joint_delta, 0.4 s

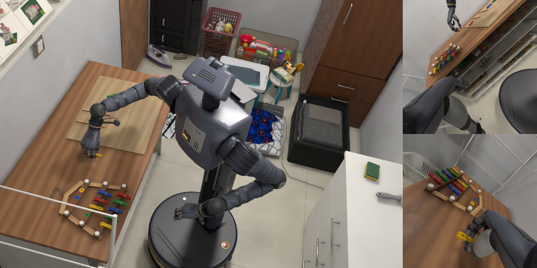R joints -27 47 20 112 72 -62 -37, 374 -391 74, 0 1 -100, 81 58 0, 10, tips 14 32 124, 21 57 124, 4 58 125, -11 47 116, -21 39 60. L joints -45 10 -2 140 35 -71 -55, 199 137 35, 0 0 -100, -50 86 0, 96, tips 15 12 123, 21 -106 124, 4 -106 125, -13 -107 122, -28 -104 102. Torso joints 732. Base. Camera 870 747 1622, -49 -46 -74, -77 63 11

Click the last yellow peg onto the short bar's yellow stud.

R694461320488361473642490t500508498i500496499m500497499r500500500l500500500 L500500500500500499500500
